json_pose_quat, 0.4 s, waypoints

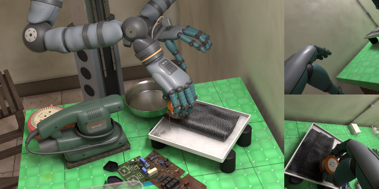R 413 -236 113, 0 0 -100, 100 -3 0, 36, tips 15 20 124, 21 72 125, 4 72 125, -12 67 122, -27 69 110. L 287 30 70, 75 0 -66, -66 0 -75, 96, tips 15 12 123, 21 -106 124, 4 -106 125, -13 -107 122, -28 -104 102. Camera 965 -996 841, -53 61 -59, 79 60 -10
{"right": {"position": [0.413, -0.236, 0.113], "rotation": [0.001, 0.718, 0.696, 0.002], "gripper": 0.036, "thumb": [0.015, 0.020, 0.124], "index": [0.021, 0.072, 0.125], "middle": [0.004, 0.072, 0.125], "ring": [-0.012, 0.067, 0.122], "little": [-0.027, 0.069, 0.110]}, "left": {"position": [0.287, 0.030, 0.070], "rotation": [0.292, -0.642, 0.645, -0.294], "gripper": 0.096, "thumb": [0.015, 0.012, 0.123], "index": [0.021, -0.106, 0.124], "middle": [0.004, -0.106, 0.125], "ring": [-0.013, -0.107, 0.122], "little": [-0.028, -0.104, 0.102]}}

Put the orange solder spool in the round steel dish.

{"right": {"position": [0.304, -0.173, 0.108], "rotation": [0.001, 0.853, 0.522, 0.001], "gripper": 0.022, "thumb": [0.016, 0.033, 0.122], "index": [0.021, 0.064, 0.124], "middle": [0.004, 0.067, 0.124], "ring": [-0.012, 0.066, 0.122]}}
